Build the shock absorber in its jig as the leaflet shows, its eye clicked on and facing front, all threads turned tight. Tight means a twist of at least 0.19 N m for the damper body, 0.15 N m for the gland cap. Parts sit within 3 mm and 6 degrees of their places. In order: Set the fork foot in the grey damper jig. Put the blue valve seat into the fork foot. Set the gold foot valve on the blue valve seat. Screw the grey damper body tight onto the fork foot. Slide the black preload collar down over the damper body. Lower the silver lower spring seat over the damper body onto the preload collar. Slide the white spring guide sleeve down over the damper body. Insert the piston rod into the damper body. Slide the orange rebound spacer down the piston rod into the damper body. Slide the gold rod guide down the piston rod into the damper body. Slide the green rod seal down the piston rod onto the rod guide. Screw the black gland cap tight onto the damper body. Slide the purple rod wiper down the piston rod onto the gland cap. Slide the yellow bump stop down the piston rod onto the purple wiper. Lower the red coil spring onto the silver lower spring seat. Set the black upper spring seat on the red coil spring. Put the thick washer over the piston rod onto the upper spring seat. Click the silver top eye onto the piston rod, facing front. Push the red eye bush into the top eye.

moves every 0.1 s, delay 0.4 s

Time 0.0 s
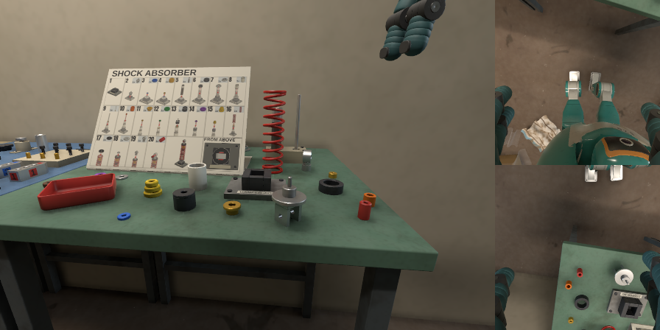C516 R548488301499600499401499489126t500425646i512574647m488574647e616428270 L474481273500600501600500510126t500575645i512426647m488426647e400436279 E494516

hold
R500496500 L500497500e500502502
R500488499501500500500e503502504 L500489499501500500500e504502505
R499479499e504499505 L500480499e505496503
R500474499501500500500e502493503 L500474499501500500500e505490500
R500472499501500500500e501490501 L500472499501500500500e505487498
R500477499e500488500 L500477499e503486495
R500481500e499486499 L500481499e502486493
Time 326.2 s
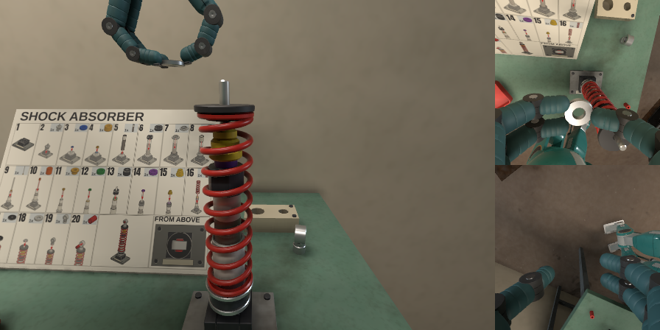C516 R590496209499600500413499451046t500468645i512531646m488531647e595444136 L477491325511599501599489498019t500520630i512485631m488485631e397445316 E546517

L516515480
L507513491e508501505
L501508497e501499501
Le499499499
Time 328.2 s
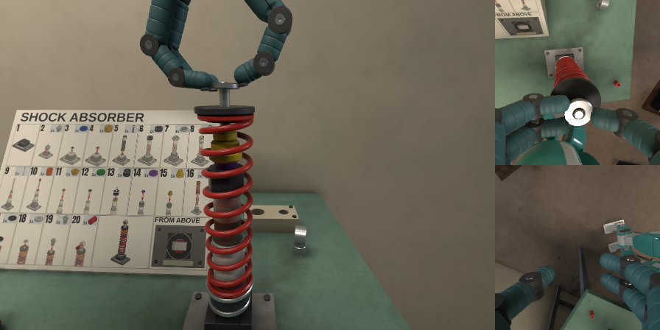C516 R590496209499600500413499451046t500468645i512531646m488531647e595444136 L495498307514599497598486484019t500520630i512485631m488485631e414448327 E546517

L499508500t500496498i500504499m500503499
hold
hold
hold
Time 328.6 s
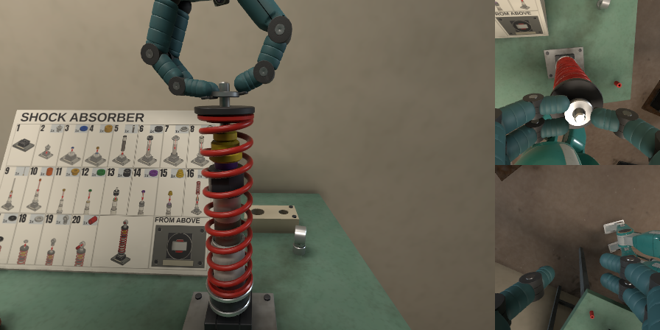C516 R590496209499600500413499451046t500468645i512531646m488531647e595444136 L495500306514599497598486484019t500520630i512485631m488485631e414448327 E546517

L500500500t500498499i500501500m500501500
L500499500t500500499i500499500m500499500
L500497500t500502500i500498500m500498500
L500496500t500503500i500497500m500497500
L500495500t500504500i500496500m500496500
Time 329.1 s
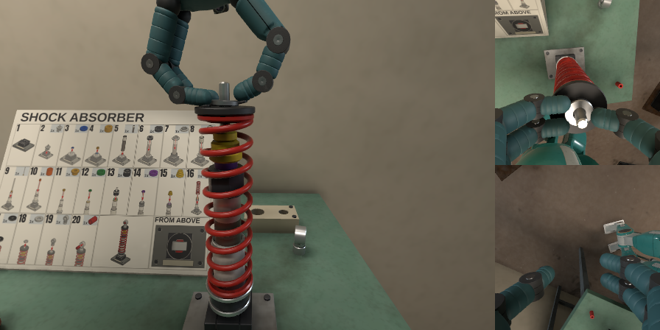C516 R590496209499600500413499451046t500468645i512531646m488531647e595444136 L494502307514599497598486484018t500521630i512486630m488486630e414449327 E546517

L500493500t500507500i500491500m500491500
L500492500t500507500i500489500m500489500
L500493500t500504500
L501496500
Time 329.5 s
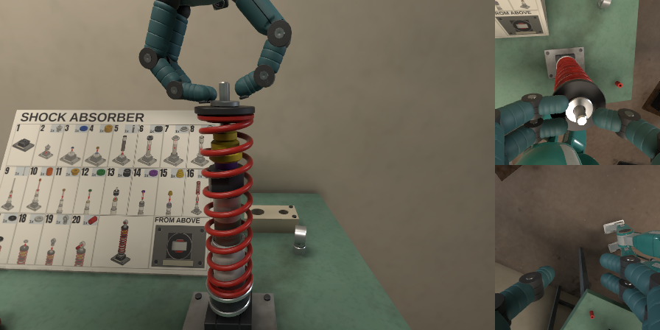C516 R590496209499600500413499451046t500468645i512531646m488531647e595444136 L494501306514599497598486484022t500523630i512483631m488483631e414449327 E546517

hold
hold
hold
hold
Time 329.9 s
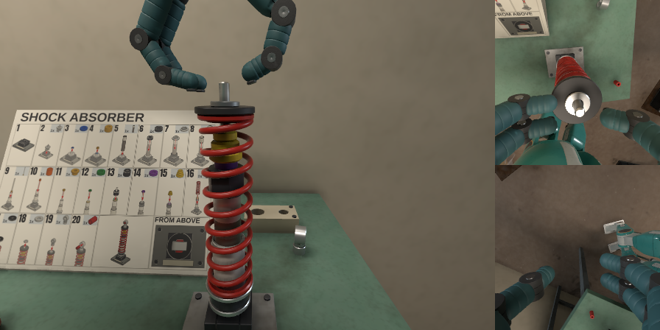C516 R590496209499600500413499451046t500468645i512531646m488531647e595444136 L494498306514599497598486484038t500529630i512474631m488474631e414448327 E546517

Lt500505506i500495506m500495506
Lt500518514i500481514m500481514
Lt500534516i500465516m500465516
Lt500539509i500462509m500462509
hold
Li500487499m500487499
Lt500505499
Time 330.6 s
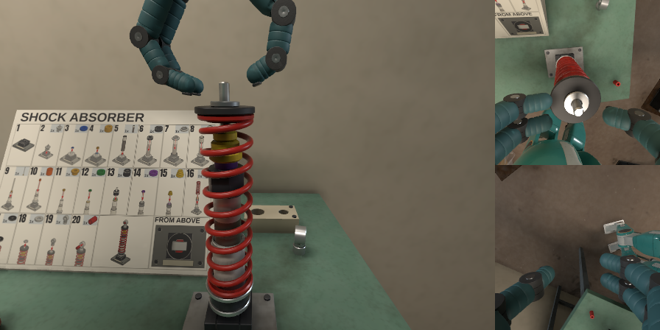C516 R590496209499600500413499451046t500468645i512531646m488531647e595444136 L495498306514599497598486484053t500535636i512465637m488465637e414448327 E546517

hold
L500499500t500495500i500505500m500505500
L500494500t500487500i500513500m500513500
L500487500i500512500m500512500
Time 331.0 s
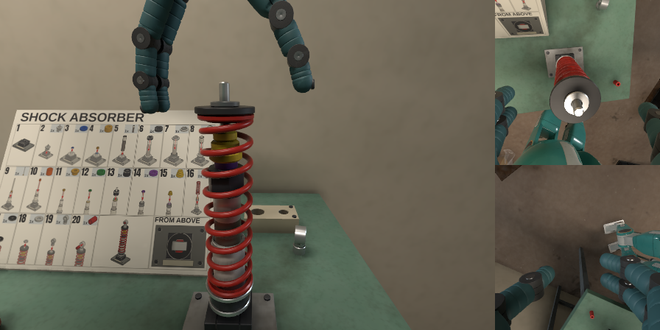C516 R590496209499600500413499451046t500468645i512531646m488531647e595444136 L495498306514599497598486484126t500574646i512427646m488428646e414448327 E546517

L502476503t500490500i500511500m500511500
L507468509501500501500t500493500i500512500m500512500
L516472521t500495500i500512500m500512500e521493506
L525483532500500502500t500495500i500512500m500512500
L528498537500501503500t500494500i500512500m500512500
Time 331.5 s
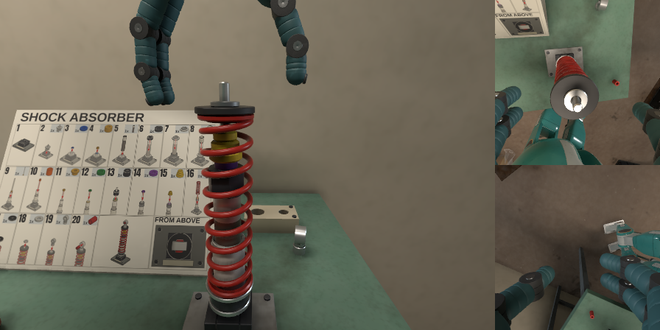C516 R590496209499600500413499451046t500468645i512531646m488531647e595444136 L494495306514599497598486484110t500564646i512437647m488437647e414447327 E546517

L528513537501501503500t500493500i500512500m500512500
L523528532t500491500i500512500m500512500
L519538526501500502500t500491500i500512500m500512500
L515544521501501502500t500491500i500506500m500506500
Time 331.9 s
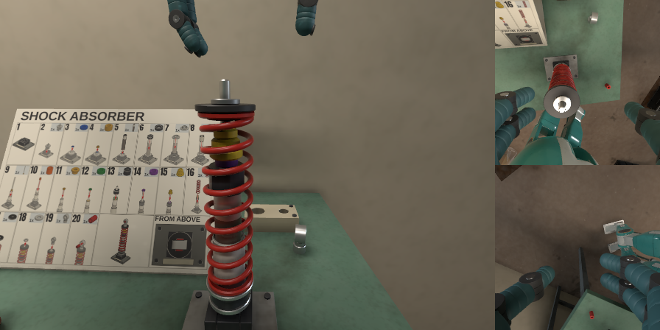C516 R590496209499600500413499451046t500468645i512531646m488531647e595444136 L501483315512599498598488484090t500557646i512450647m488450647e423445330 E546517

L513547518501501502500t500491500i500505500m500505500
L513547517501501502500t500491500i500504500m500504500
L513547517501501502500t500488500e514517505
L512547516501501502500t500498499i500504499m500504499e515517504
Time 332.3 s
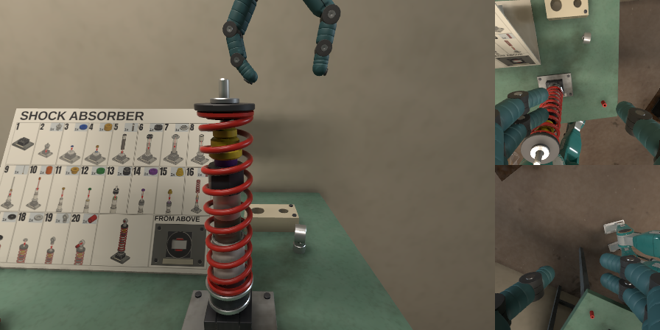C516 R590495209499600500413499451046t500468645i512531646m488531647e595444136 L511493329508600498598492483066t500548646i512464647m488464647e433450334 E546517

L512546516501500502500t500497500i500501500m500501500e516519503
L513546517501500502500t500498500i500501500m500501500
L512547516501501502500t500493499i500503500m500503500
L509545513t500499500i500501500m500501500
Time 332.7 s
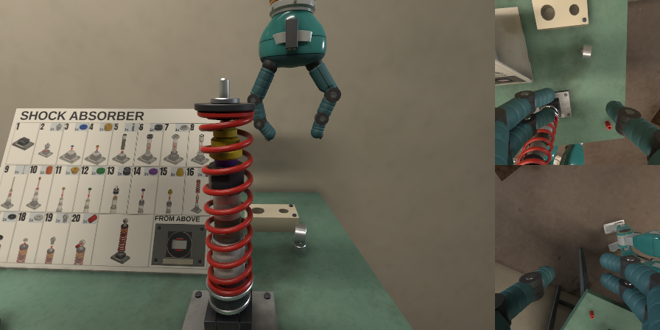C516 R590495209499600500413499451046t500468645i512531646m488531647e595444136 L517514337504600499598496481050t500536646i512470647m488470647e440459336 E546517

L507538509t500498500i500499500m500499500
L503527505501500500500
L501517502t500499500
L501508500
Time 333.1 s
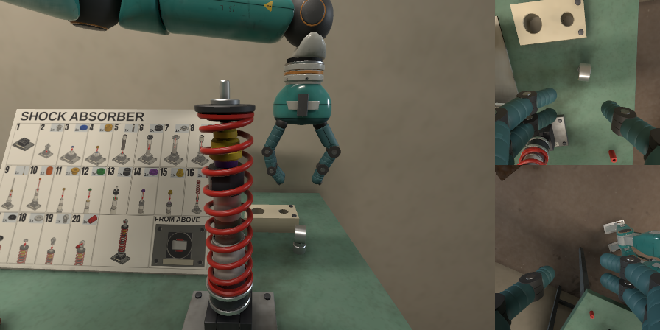C516 R590496209499600500413499451046t500468645i512531646m488531647e595444136 L522535344500600500598500480044t500532646i512472647m488472647e448468337 E546517

hold
hold
hold
L500503500t500498500i500501500m500501500
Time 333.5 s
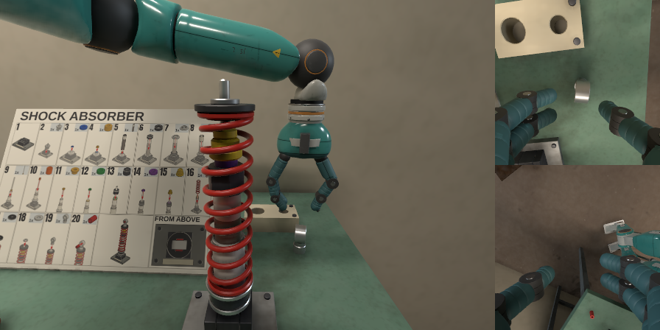C516 R590496209499600500413499451046t500468645i512531646m488531647e595444136 L524547347500600500598500480042t500530646i512471647m488471647e451475337 E546517

L500507500500501500500t500495499i500504499m500503499
L500514499t500499500i500501500m500501500
L501519498500502500500t500496499i500503499m500503499
L501521498499502500500t500499500i500502500m500502500
L501521498499502500500t500498500i500501500m500501500
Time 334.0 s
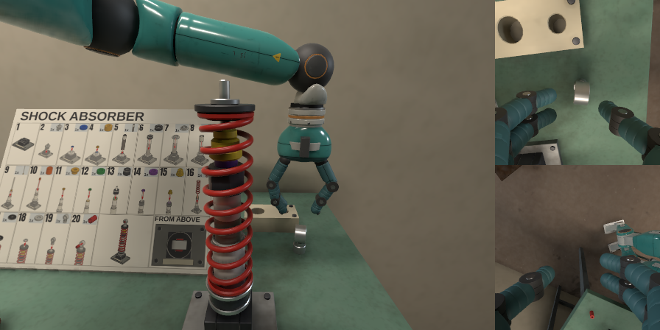C516 R590496209499600500413499451046t500468645i512531646m488531647e595444136 L525548347500600501598500480042t500530646i512471647m488471647e451475337 E546517

L501516499500502500500t500495499i500503500m500503500
L501510499t500499500i500500501m500500501
Lt500497500i500503500m500502500
Lt500503501i500500501m500500501
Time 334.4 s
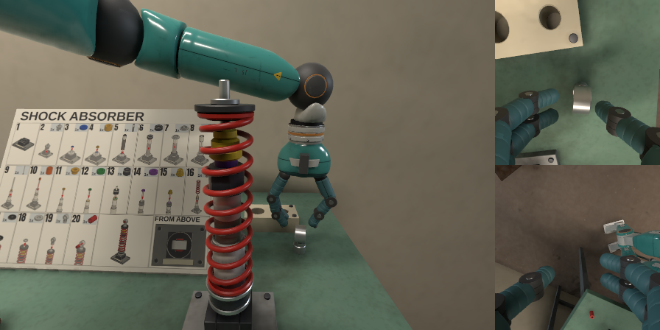C516 R590496209499600500413499451046t500468645i512531646m488531647e595444136 L525556346499600500597500477036t500526645i512474646m488473646e452479337 E546517

L500500500
Li500499500
Lt500496500i500505500m500504500
Li500506500m500506500
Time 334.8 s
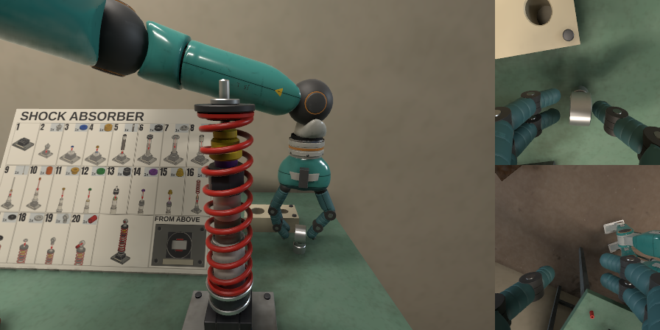C516 R590496209499600500413499451046t500468645i512531646m488531647e595444136 L525561346499600500597501476032t500524645i512475646m488475646e454482337 E546517

Lt500495500m500506500
Lt500495500i500506500m500506500
Lt500495500i500506500m500506500
Lt500495500i500506500m500506500
Lt500495500i500506500m500506500
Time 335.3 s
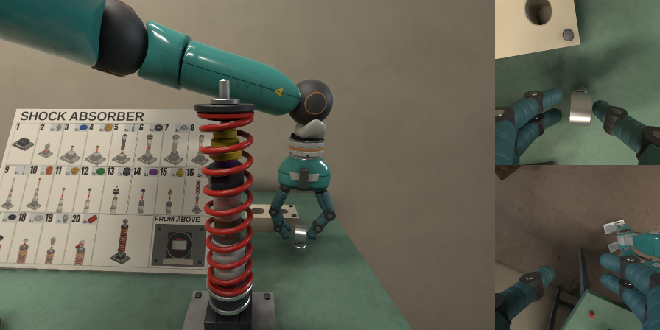C516 R590496209499600500413499451046t500468645i512531646m488531647e595444136 L525561346499600500597501476028t500523645i512478647m488478647e453482337 E546517

Lt500500501i500506500m500506500
Lt500496498i500504498m500504498
Lt500487494i500510495m500509495
Lt500478489i500515493m500514493
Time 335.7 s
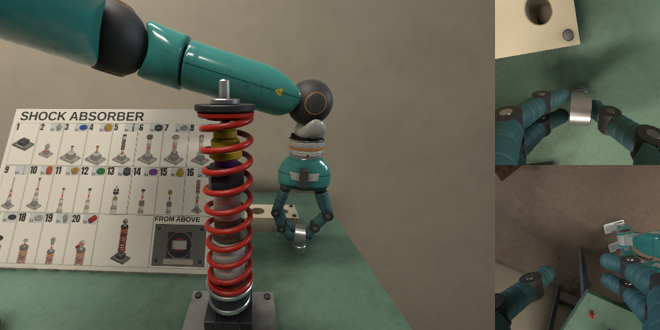C516 R590496209499600500413499451046t500468645i512531646m488531647e595444136 L525561346499600500597501476016t500517645i512485647m488484647e453482337 E546517

Lt500478489i500517492m500516493
Lm500516493
Lt500481491
Li500518492
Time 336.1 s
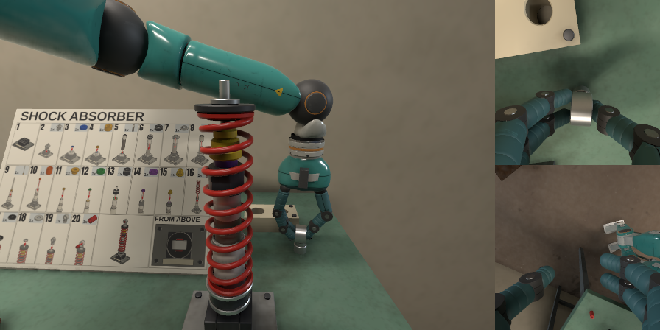C516 R590496209499600500413499451046t500468645i512531646m488531647e595444136 L525561346499600500597501476011t500515645i512488647m488488646e453482337 E546517

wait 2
L500493500
L499484500
L498471498500503500500
L496460495500507500500
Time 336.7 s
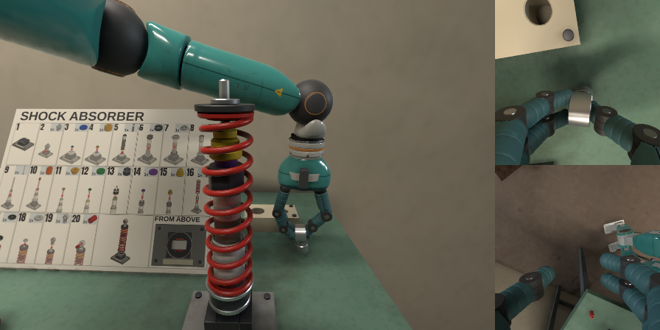C516 R590496209499600500413499451046t500468645i512531646m488531647e595444136 L525561346499600500597501476008t500513644i512488646m488488646e453482337 E546517

L492453492500512499500
L489453488500517500500e484473501
L488453487500519500500e485473500
L488452487500519500500
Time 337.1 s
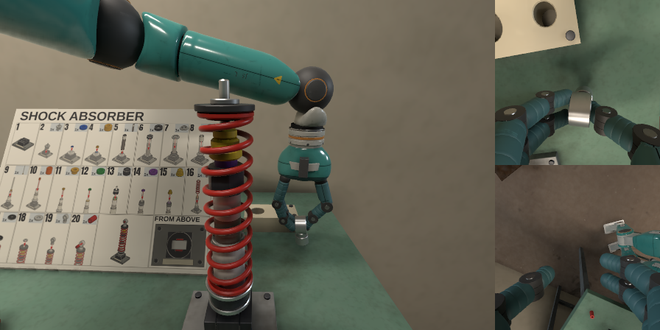C517 R590496209499600500413499451046t500468645i512531646m488531647e595444136 L525554345499600500597501474008t500513644i512488646m488488646e452478337 E546517

L487452488500519500500
L487452487499519501500
L488453487499518501500
L488452487500518500500
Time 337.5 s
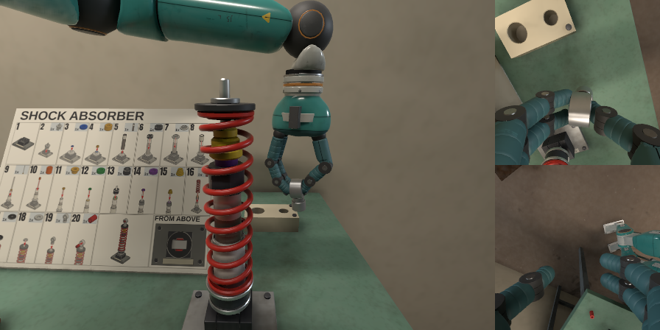C516 R590495209499600500413499451046t500468645i512531646m488531647e595444136 L520533341500600500588500453008t500513644i512488646m488488646e445467338 E546517

L488452487500519500500
L488453487500519500500
L488453488500518500500e493480494
L487453487499518500500
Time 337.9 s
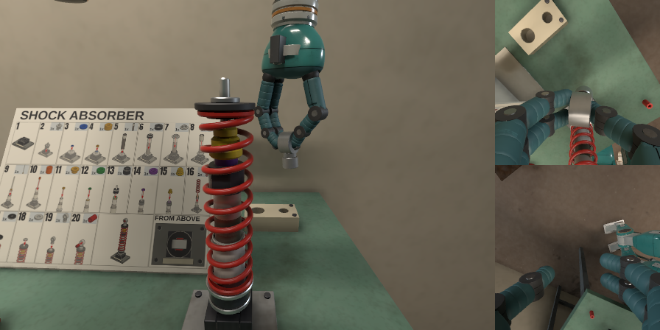C516 R590495209499600500413499451046t500468645i512531646m488531647e595444136 L515512335500600500571500430008t500513644i512488646m488488646e440458336 E546517

L484456483499519500500
L480463478500519501500
L475474474500518501500
L472487470500518500500
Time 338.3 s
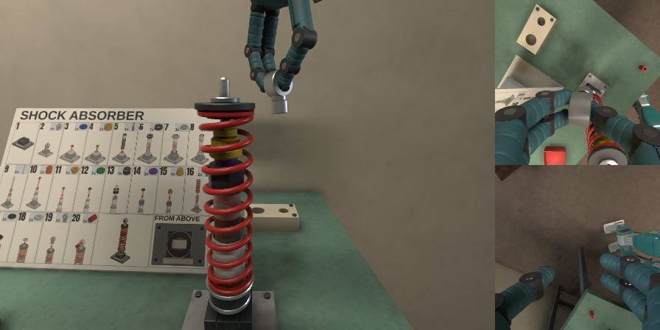C517 R590495209499600500413499451046t500468645i512531646m488531647e595444136 L509492329501600501549500413008t500513644i512488646m488488646e436450334 E546517

L471502469500518500500
L473513472499516500500
L482516482499510500500
L492514491499504501500
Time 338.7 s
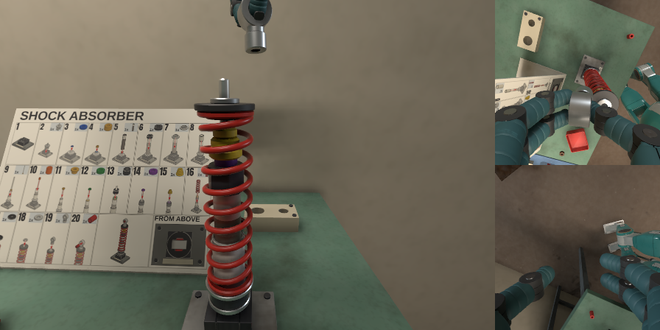C516 R590496209499600500413499451046t500468645i512531646m488531647e595444136 L500476320500600500522500402008t500513644i512488646m488488646e431444331 E546517

L499508497
L500503500
hold
hold
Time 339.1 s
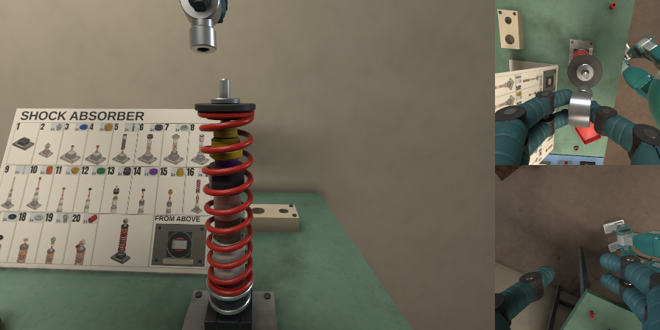C516 R590495209499600500413499451046t500468645i512531646m488531647e595444136 L490479309501600500499500400008t500513644i512488646m488488646e421445329 E546517

L504500500502501500500
L508501499504501500500
L511503498507501501500e516496504
L513504498509502501500
